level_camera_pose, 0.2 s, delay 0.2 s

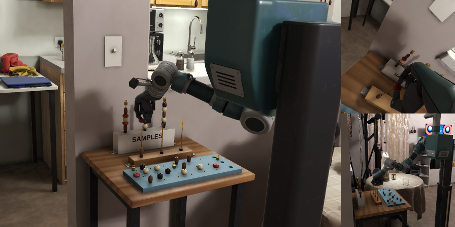R -79 417 1389, -3 100 4, -52 -5 86, 8, tips 18 30 107, 18 62 108, 6 44 64, -10 42 57, -22 41 52. Base. Camera 574, 1 26 96, 100 -5 0
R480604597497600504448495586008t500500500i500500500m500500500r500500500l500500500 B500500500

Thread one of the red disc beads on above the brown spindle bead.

R481608598497600504449495586000t500503498i501495498m500500501r500499500
